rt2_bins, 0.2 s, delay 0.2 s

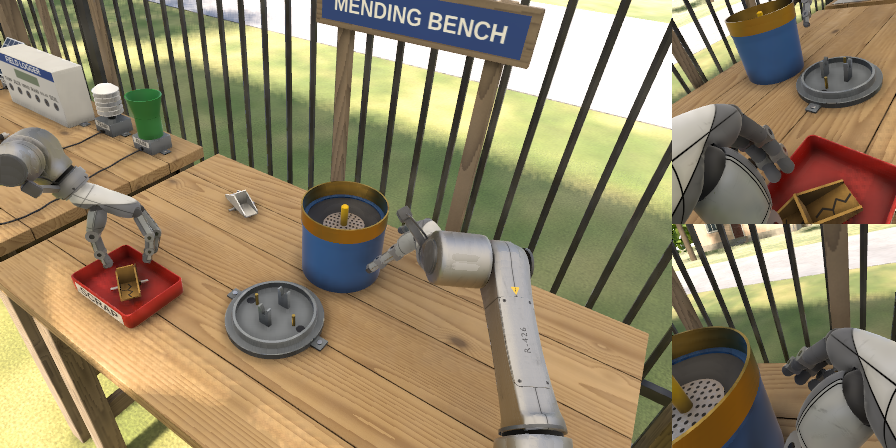R 774 -206 94, 17 70 -69, 97 -25 -1, 104, tips 9 -10 133, 25 112 135, 6 113 135, -11 113 131. L 567 228 64, -24 -23 -94, -70 71 0, 50, tips 13 -16 134, 25 -82 135, 7 -82 135, -11 -85 131. Base. Camera 107 -357 640, 75 29 -59, 40 -92 5

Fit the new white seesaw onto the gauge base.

0 128 128 128 128 128 128 0 128 128 128 128 128 128 128 128 128 128 128 128 163 123 128 139 119 135 106 128 128 128 128 128 128 128 128 128 128 128 128 128 128 128
